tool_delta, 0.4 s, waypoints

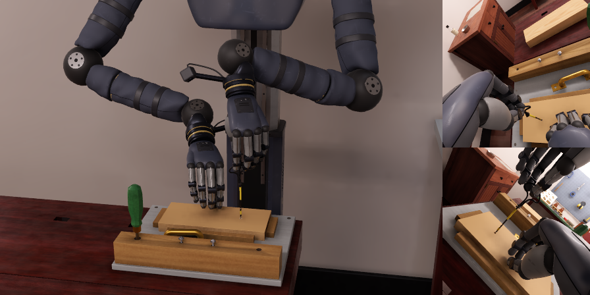R -17 614 1287, 6 92 -38, 14 -38 -91, 1, tips 15 39 124, 21 55 125, 4 55 125, -12 56 122, -27 58 110. L 30 511 1242, -1 100 0, -19 0 98, 0, tips 15 -43 123, 21 -50 125, 4 -53 124, -13 -48 122, -28 -50 109. Base. Camera 652, 0 36 93, 100 1 0

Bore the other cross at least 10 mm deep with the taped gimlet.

R499496507501499500515t500485503i500500500m500499500r500500500l500501500 L500499497501499496500t501493498i499507497m500501500r500500500l500500500 B500500500
